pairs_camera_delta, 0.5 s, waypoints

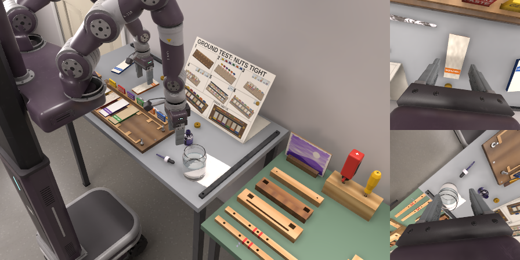R -65 13 1204, -2 74 68, -35 -64 68, 66. L -238 -246 1670, -2 74 67, -68 -50 53, 69. Base. Camera 1828, 2 -74 -68

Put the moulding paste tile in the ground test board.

R: position x=+0 y=+0 z=+0 | L: position x=+0 y=+2 z=+2 rotation rx=+0.3 ry=+0.1 rz=+0.0 grip=-1 | base forward=+0 left=+0 turn_left=+0.0
